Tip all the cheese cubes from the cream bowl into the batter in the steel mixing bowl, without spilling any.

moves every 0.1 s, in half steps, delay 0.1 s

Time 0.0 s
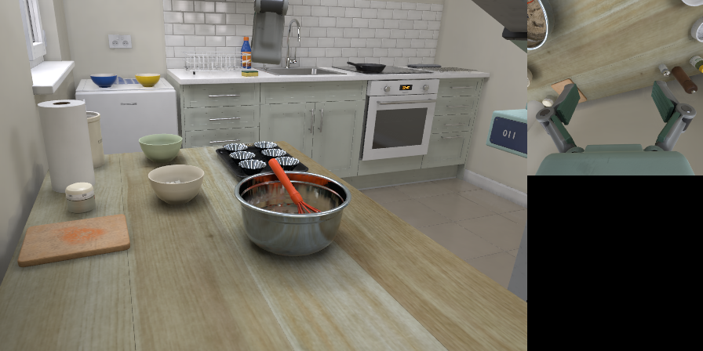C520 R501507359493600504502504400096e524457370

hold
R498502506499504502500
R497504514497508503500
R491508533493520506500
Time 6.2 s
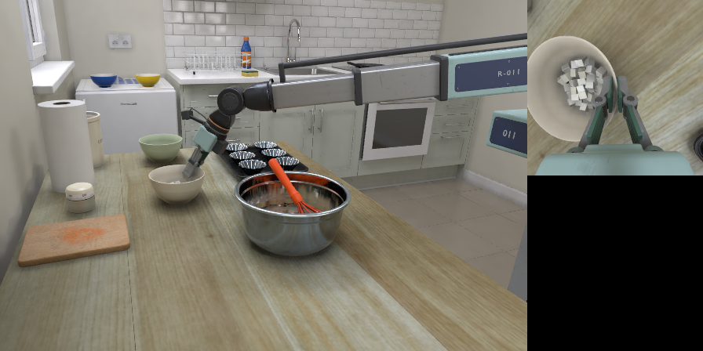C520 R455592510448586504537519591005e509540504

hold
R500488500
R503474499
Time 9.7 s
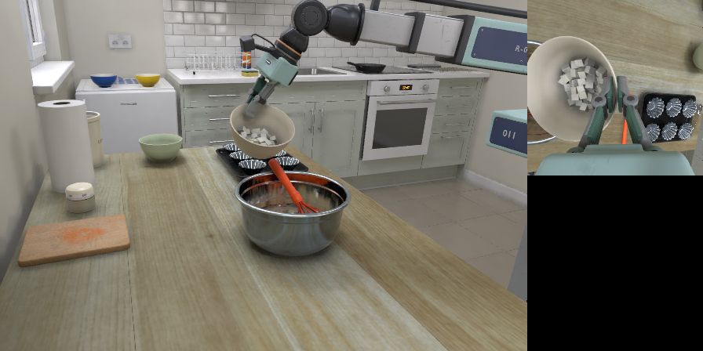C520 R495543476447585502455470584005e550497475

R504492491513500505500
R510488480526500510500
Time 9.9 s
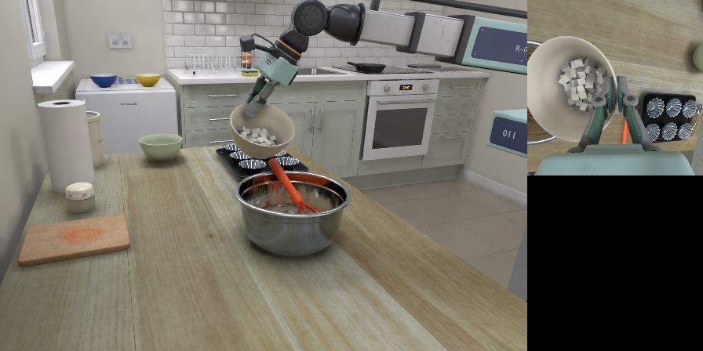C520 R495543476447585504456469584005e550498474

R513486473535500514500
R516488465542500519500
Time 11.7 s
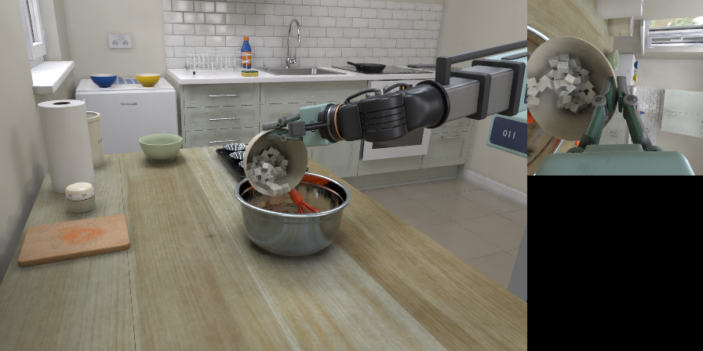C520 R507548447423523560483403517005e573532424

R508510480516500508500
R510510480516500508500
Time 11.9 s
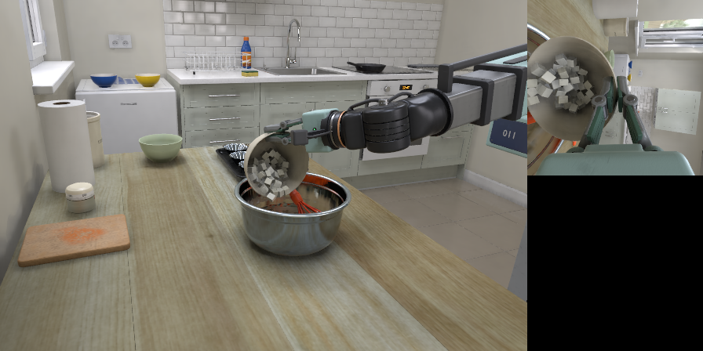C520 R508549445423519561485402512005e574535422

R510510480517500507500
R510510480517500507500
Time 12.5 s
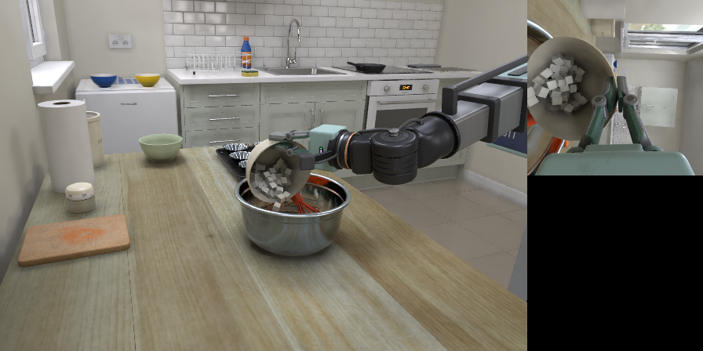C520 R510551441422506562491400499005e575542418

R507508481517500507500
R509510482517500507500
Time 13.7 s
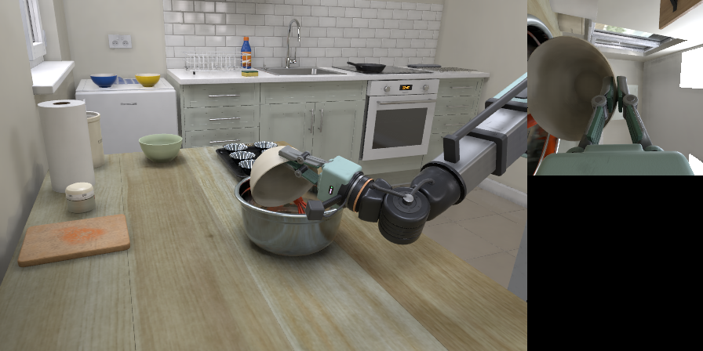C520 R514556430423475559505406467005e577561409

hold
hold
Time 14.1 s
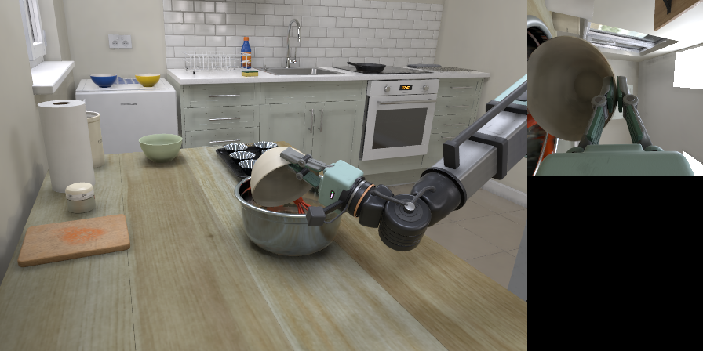C520 R515556430424473559505407465005e577562409

R500502500
R499502502
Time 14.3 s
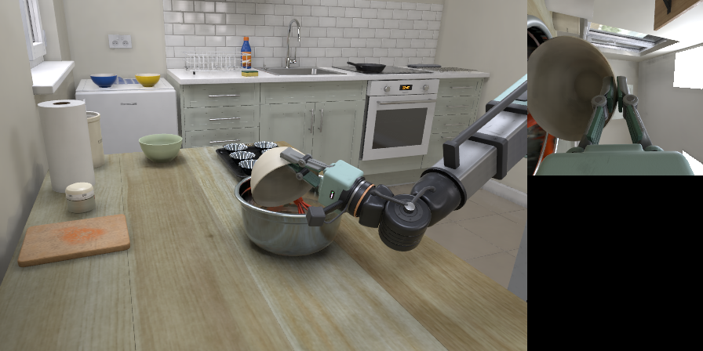C520 R514556430424474559505407465005e577562409

hold
hold
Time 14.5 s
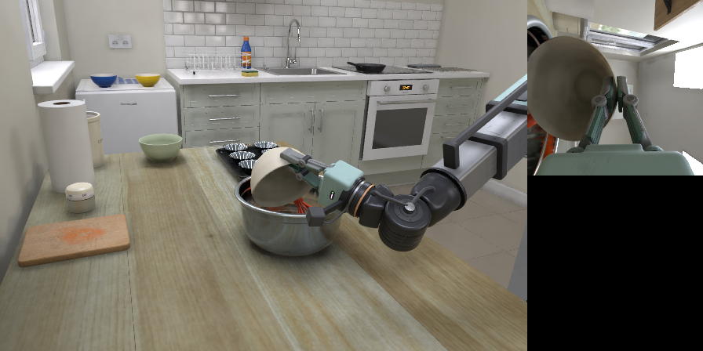C520 R514557430424474559505407465005e577562409

hold
hold
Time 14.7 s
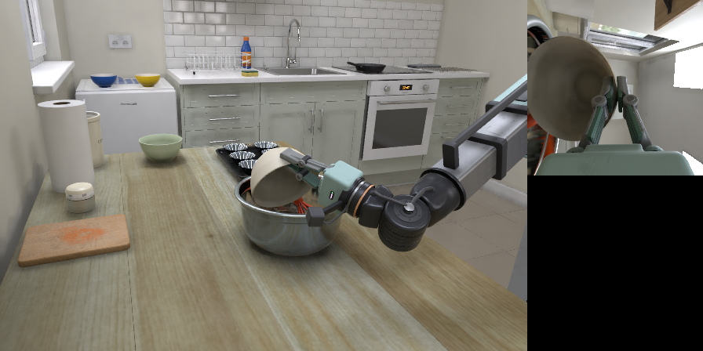C520 R514557430424474559505407465005e577562409

hold
hold
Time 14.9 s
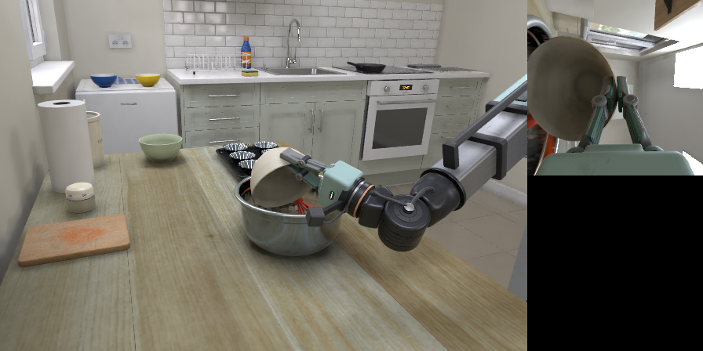C520 R514557430424474559505407465005e577562409

hold
hold
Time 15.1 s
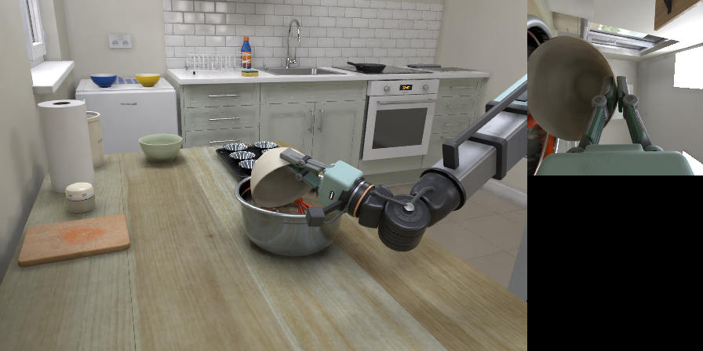C520 R514557430424474559505407465005e577562409

hold
hold
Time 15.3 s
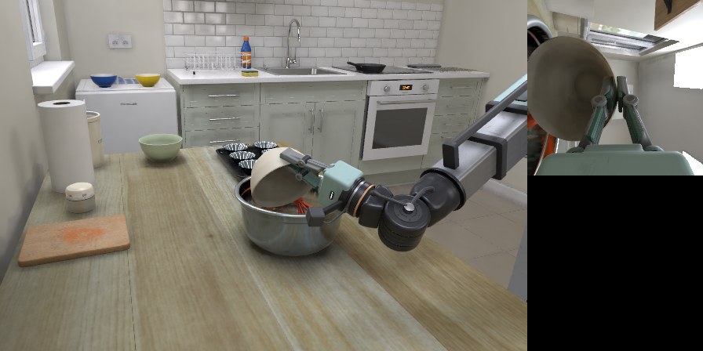C520 R514557430424474559505407465005e577562409

hold
R494488509498502499500
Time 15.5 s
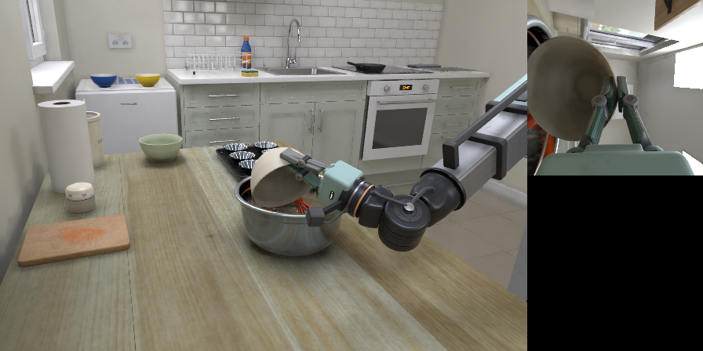C520 R514557430424474559505407465005e577562409

R487476516493504497500
R476462529481508493500
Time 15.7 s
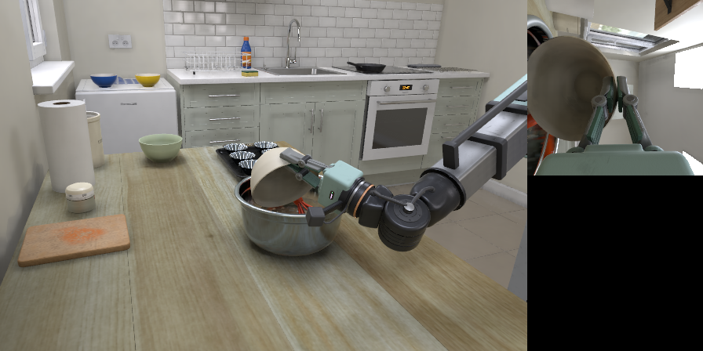C520 R514556431424474559505406465005e576561410

R468458539472512489500
R462458547464516488500
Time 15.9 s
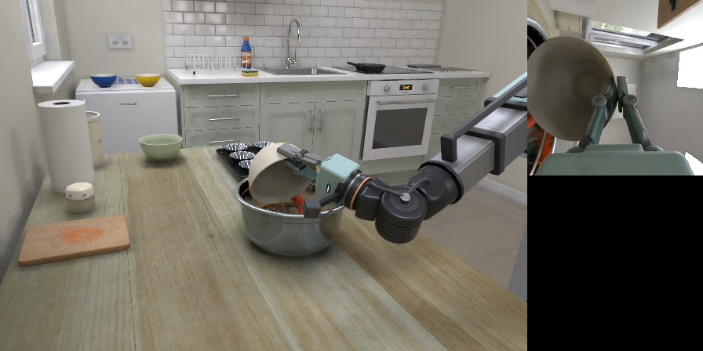C520 R512553433425479562502404471005e574554410

R457460554460518486500
R456464558458518488500
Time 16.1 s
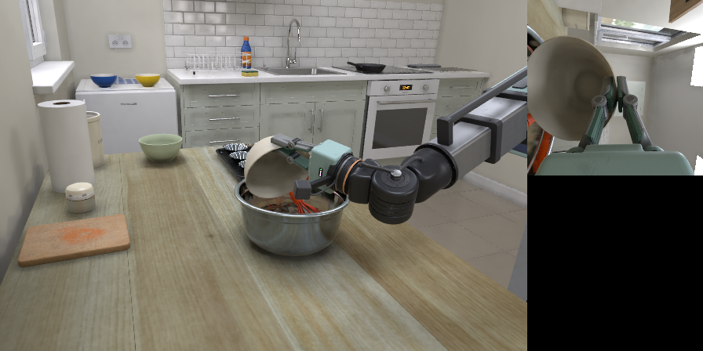C520 R509550436426487566498402478005e572551411

R454468562457518489500
R453472565457518489500
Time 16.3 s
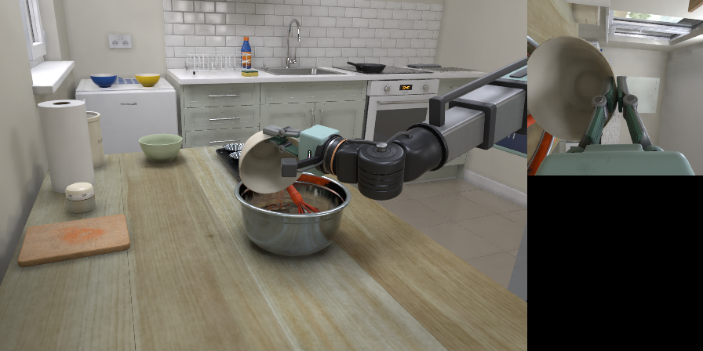C520 R506547441430498571494401491005e567543412

R450476566456518491500
R449480568458518492500
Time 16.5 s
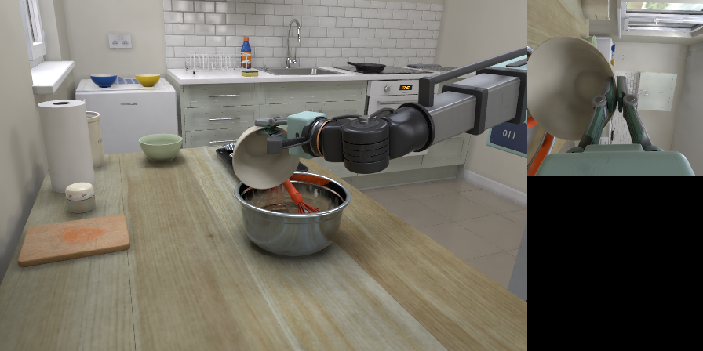C520 R501544447435512575490401507005e558532417

R449484570457518494500
R448490572457520494500
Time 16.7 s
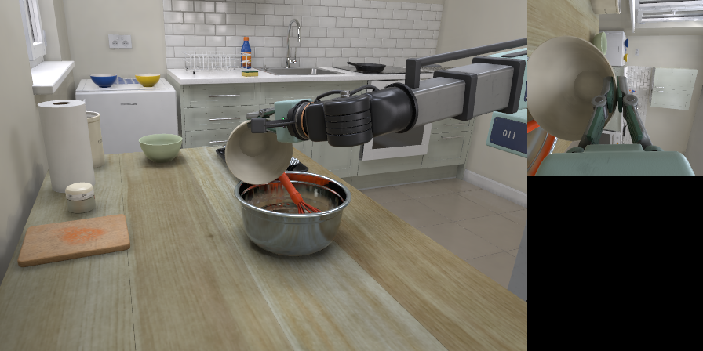C520 R498543452438521576488402517005e555528419

R447494574455520495500
R449498575456518498500
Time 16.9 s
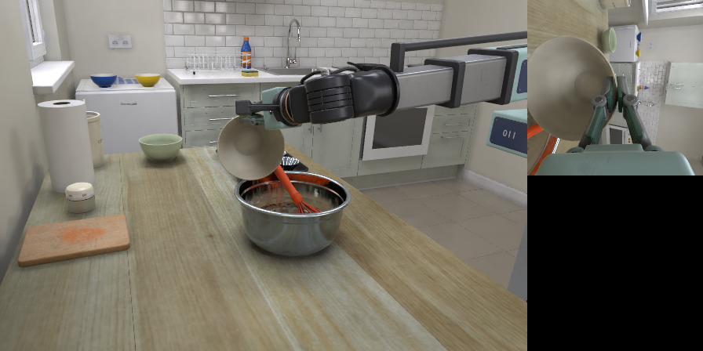C520 R492542459444534576488406533005e545520427

R448502576456518498500
R449508575455518499500
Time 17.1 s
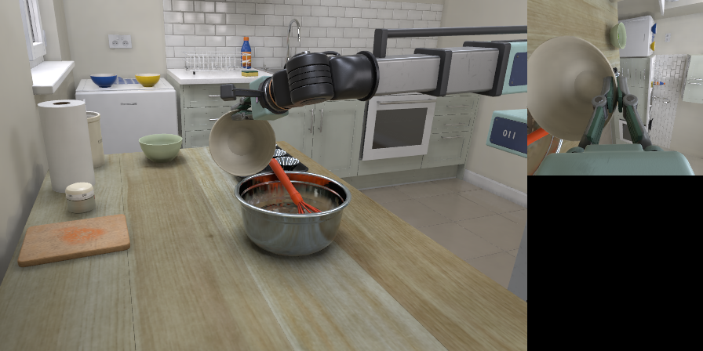C520 R489542464448542574489410543005e542517430

R449512575455518499500
R450518573454518501500
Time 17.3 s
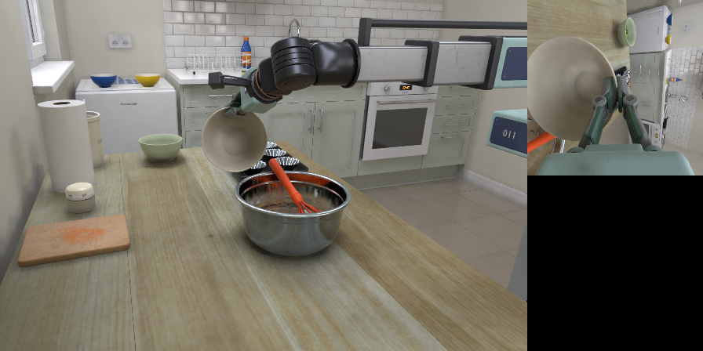C520 R484543472453554570492418557005e533511441

R451522571456518502500
R451526569455518504500
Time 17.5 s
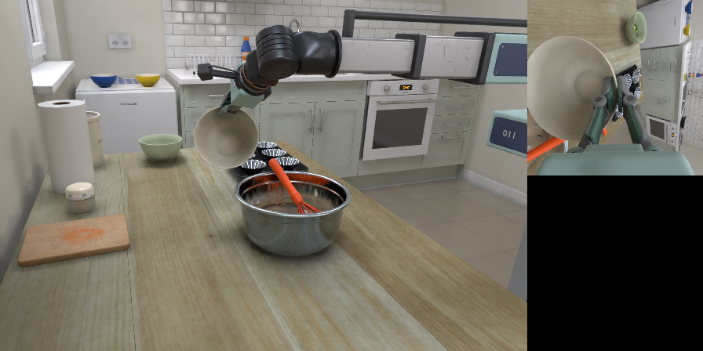C520 R479544478456562564495427568005e528509448

R454532568455518506500
R455536566455518506500
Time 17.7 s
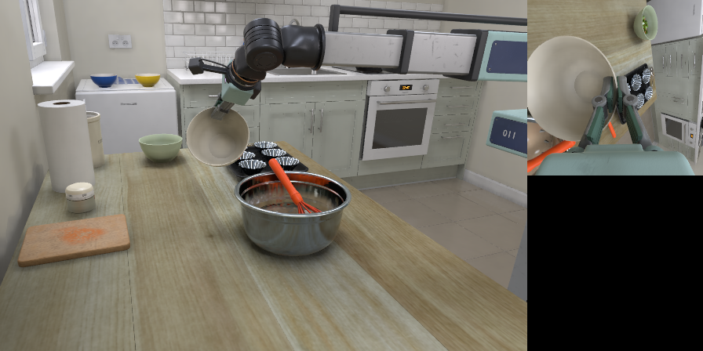C520 R475547484459570558500436577005e522507456

R456540562456518508500
R458546559456520508500
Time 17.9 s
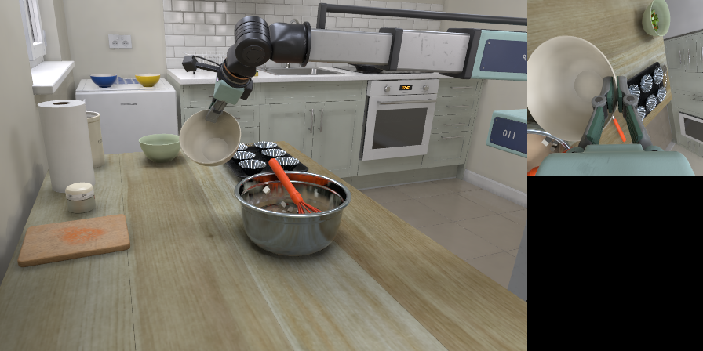C520 R472549488460575553504444583005e520507461

R461550556455520510500
R464554553457518511500
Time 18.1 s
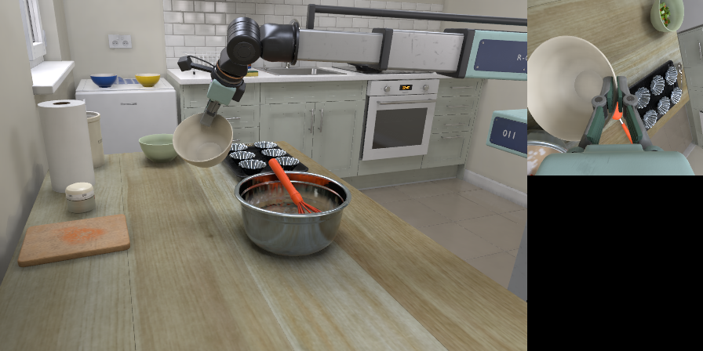C520 R468554494461581543511458590005e514509473

R466558549456518513500
R468562543456518513500
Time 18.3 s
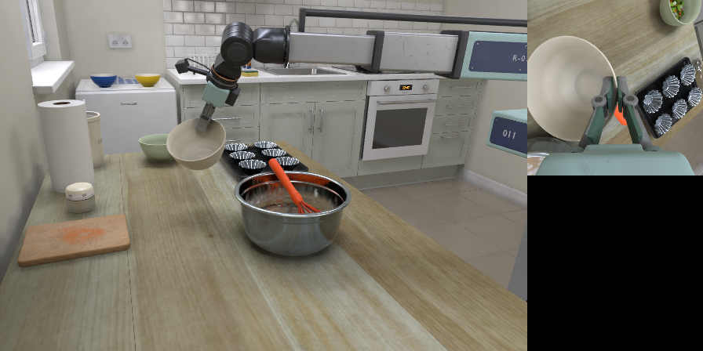C520 R465558498460585535517470594005e512511481

R469564540456518515500
R471570536457518515500
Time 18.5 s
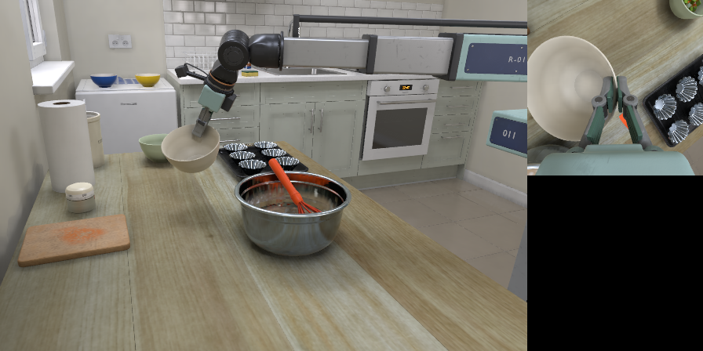C520 R462564502458587526524483596005e510515488

R475574531459518516500
R477580525461518517500
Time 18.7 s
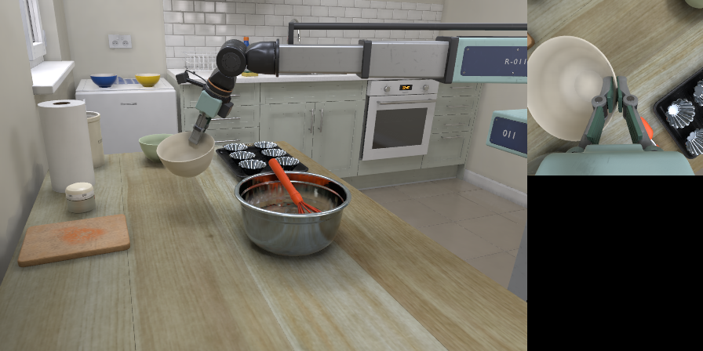C520 R460569505456588517529496596005e510520494

R478586524464516516500
R482582519473512513500
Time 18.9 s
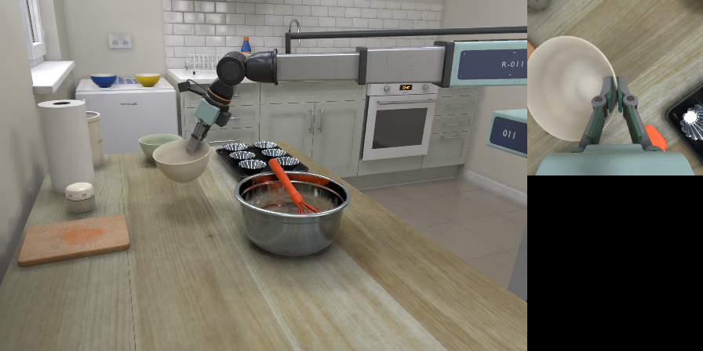C520 R458575507453588512533505594005e510523497

R485574516
R490562509
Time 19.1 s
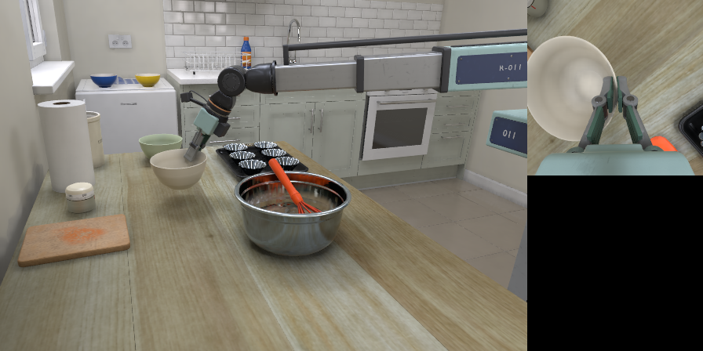C520 R456583509449586505537516592005e509533503

R494546504
R499532504
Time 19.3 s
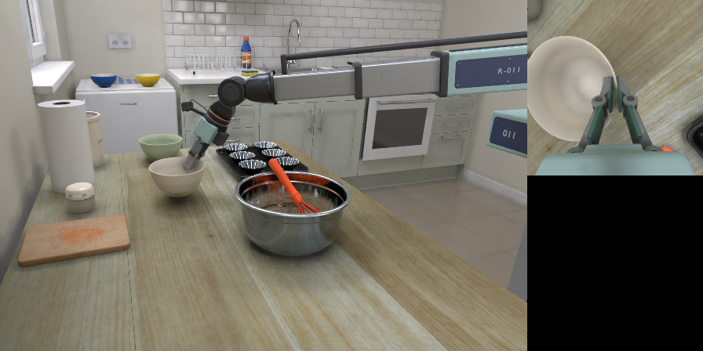C520 R455589509449586504537518591005e509537503

R499518502
hold
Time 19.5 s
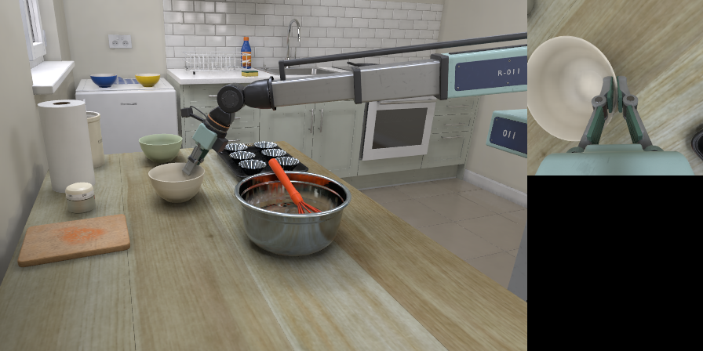C520 R455591510449586504537518591005e509539504

R500504500
hold
